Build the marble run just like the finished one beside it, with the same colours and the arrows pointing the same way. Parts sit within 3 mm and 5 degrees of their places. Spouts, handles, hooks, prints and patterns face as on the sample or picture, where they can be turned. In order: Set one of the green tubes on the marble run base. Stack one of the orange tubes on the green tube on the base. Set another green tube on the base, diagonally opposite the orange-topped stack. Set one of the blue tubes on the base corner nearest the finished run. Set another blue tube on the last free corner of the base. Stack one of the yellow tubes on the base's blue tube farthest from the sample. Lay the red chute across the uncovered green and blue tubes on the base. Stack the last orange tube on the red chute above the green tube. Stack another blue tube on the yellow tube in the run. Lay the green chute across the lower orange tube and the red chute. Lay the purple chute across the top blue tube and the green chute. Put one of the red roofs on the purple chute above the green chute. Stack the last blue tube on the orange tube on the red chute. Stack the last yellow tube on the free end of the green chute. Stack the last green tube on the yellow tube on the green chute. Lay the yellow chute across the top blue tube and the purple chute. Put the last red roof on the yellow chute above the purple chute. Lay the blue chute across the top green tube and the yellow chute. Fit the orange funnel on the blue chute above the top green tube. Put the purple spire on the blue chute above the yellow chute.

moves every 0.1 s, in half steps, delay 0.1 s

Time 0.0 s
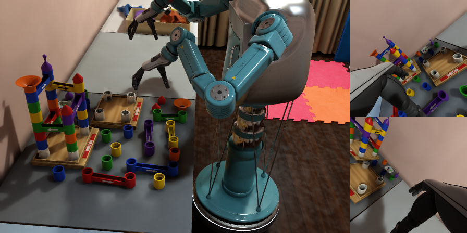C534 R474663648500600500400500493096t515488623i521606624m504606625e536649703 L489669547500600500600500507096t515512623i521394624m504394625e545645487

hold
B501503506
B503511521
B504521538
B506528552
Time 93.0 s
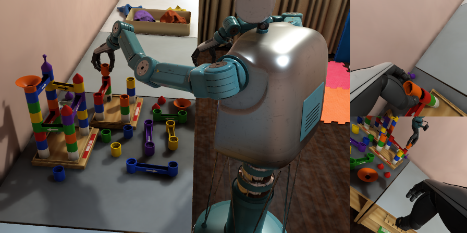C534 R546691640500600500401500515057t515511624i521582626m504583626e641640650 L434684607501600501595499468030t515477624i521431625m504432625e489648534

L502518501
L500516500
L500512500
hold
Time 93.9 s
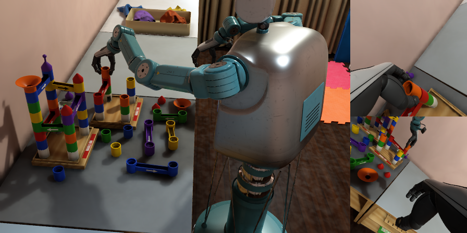C534 R546691640500600500401500515057t515511624i521582626m504583626e641640650 L435688607501600502595500468030t515477624i521432625m504432625e490650533

L502522497t503466488
L502524497
L502526497
L501528496
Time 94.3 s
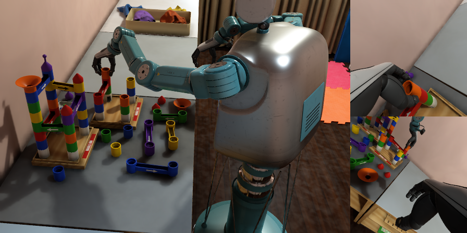C534 R546691640500600500401500515057t515511624i521582626m504583626e641640650 L435689607500600502595501468029t515476624i522432625m504433625e490652533

hold
hold
L500514497t501482495i499511497m500505498
L498502499t500501500i500501500m500501500
L498502499i500499500m500499500
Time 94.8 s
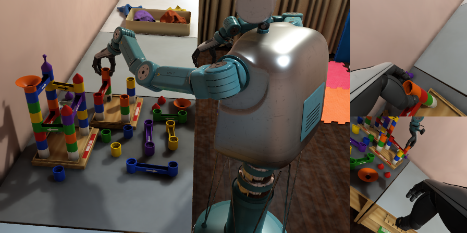C534 R546691640500600500401500515057t515511624i521582626m504583626e641640650 L435689607500600502595501468029t515476624i522432625m504432625e490652533

L500502500t500501500i500498500m500498500
Lt500501500i500498500m500497500
Lt500502500i500498500m500497500
Lt500508500i500492500m500492500
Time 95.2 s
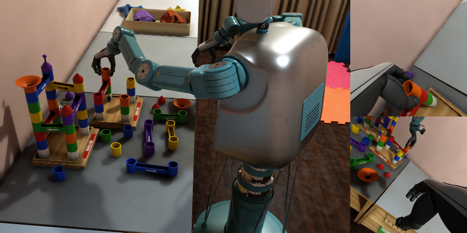C534 R546691640500600500401500515057t515511624i521582626m504583626e641640650 L435689607501600501595500468034t516479624i522429625m504430625e490651533

Lt500511500i499489500m500488500
L500486500t500508500
L500464500i499495500
L507448488e484488485
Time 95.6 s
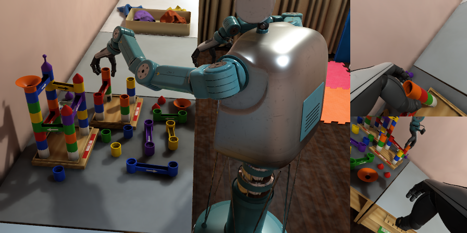C534 R546691640500600500401500515057t515511624i521582626m504583626e641640650 L435688607501600501595500468054t515488624i521419625m504419625e490651533

L518442469e475506466
L532454444e472532447
L545476424e471552428
L552494411498502499500e468550409
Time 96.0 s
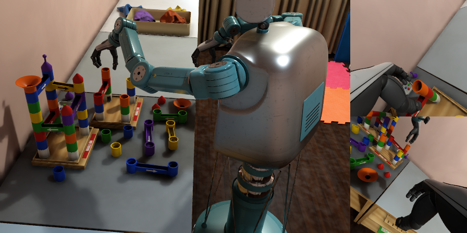C534 R546691640500600500401500515057t515511624i521582626m504583626e641640650 L438677601500600502595500468057t515489624i521418625m504417625e486652527

L552506407498506499500e474546405
L548514406498510499500e485544406
L542522404498512499500
L532532404497512498500
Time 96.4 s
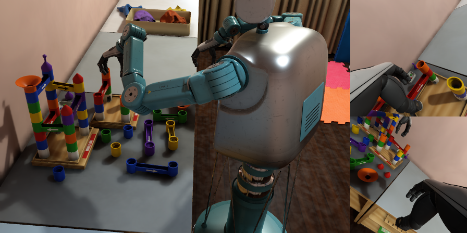C534 R546691640500600500401500515057t515511624i521582626m504583626e641640650 L449678582500600502593501464057t515489624i521418625m504417625e480663507

L521546408497514498500
L518562416498514499500
L524572425498514499500
L533574432498514499500
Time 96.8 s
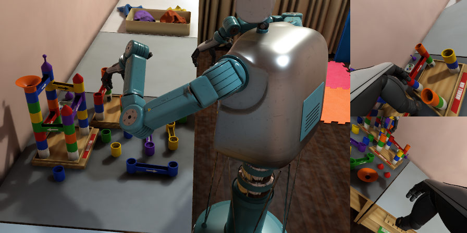C534 R546691640500600500401500515057t515511624i521582626m504583626e641640650 L454687563500600501589500455057t515489624i521418625m504417625e482671486

L538576439498514499500
L537570448500512500500
L531560458500508500500
L523548472
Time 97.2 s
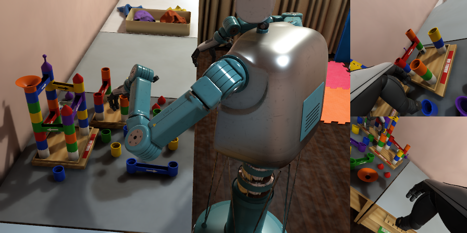C534 R546691640500600500401500515057t515511624i521582626m504583626e641640650 L462702550500600500585500447057t515489624i521418625m504417625e489676467

L514536485
L506522495
L502512497
hold
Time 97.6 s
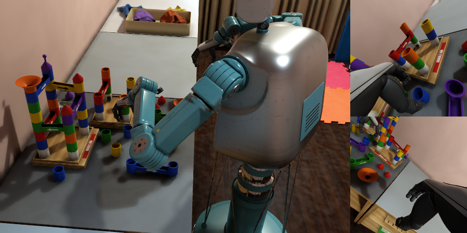C534 R546691640500600500401500515057t515511624i521582626m504583626e641640650 L465710546500600500584500445057t515489624i521418625m504417625e492678461

hold
hold
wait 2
L499518502499502502500t500495500i500503500m500503500
L499536502t500493500i500505500m500505500
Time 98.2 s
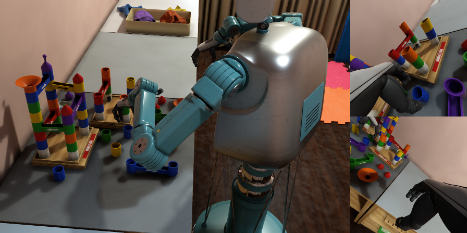C534 R546691640500600500401500515057t515511624i521582626m504583626e641640650 L465711546500600500584500445057t515489624i521418625m504417625e493678460

L499544502i500505500
L500542500t500495500i500505500m500505500
L500534500t500496500i500505500m500504500
L500526500i500505500m500504500
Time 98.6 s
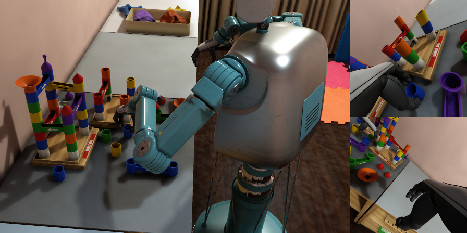C534 R546691640500600500401500515057t515511624i521582626m504583626e641640650 L465720546500600500583500445044t516482624i521424626m504423625e495680460

L500514500t500496500i500505500m500504500
L500506500t500496500i500505500m500504500
Lt500496500i500505500m500504500
Lt500501500i500501500m500504500
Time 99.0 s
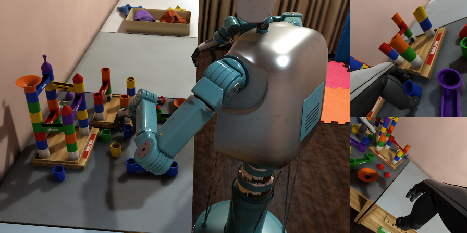C534 R546691640500600500401500515057t515511624i521582626m504583626e641640650 L465722546500600500583500445035t516479625i521429626m504428625e496681460

Lm500504501
Lm500504501
Lm500505500
L500490500t500498500i500502500m500501500
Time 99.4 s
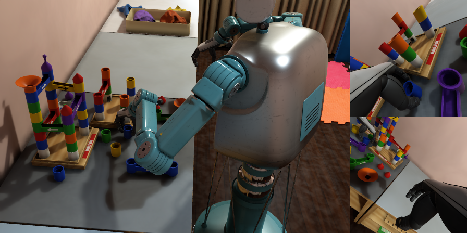C534 R546691640500600500401500515057t515511624i521582626m504583626e641640650 L465722546500600500583500445034t515481625i521430626m504432626e496681460

L500470500t500492499i500505499m500502499
L502442501t500486497i500508498m500503498
L509420502t501484497i500509498m500505498
L521410508500502500500t501488498i500507499m500504499
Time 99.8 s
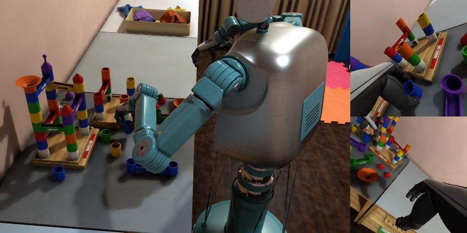C534 R546691640500600500401500515057t515511624i521582626m504583626e641640650 L465714546499600500583500445031t515479624i521431625m504433625e495679460

L534408515500506500500m500504499
L537412530498510499500t501487497i499509498m500505498
L528416549498512499500t501485497i499510497
L514424568500514500500t501487497i499509497
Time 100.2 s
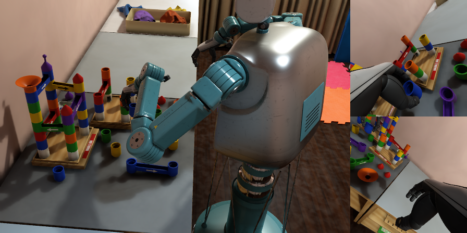C534 R546691640500600500401500515057t515511624i521582626m504583626e641640650 L472695550499600500580500441031t515478624i521431626m504433625e489677467

L497436580500516500500t501489498i500507498m500504499
L484448588500516500500
L478460593500514500500m501503499
L475470596500512500500
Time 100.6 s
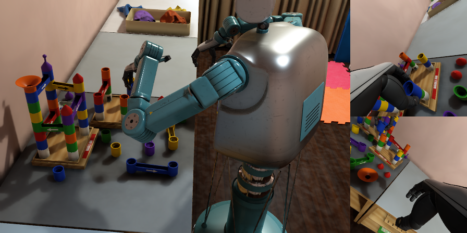C534 R546691640500600500401500515057t515511624i521582626m504583626e641640650 L471682568499600499573500432031t515479624i521431625m504433625e483673487

L473480600500510500500t501487497i499508498m501504498
L473490602502508501500t501485497i499509498m500505498
L476500602503506500500t501484496
L480510593503504500500i499510498
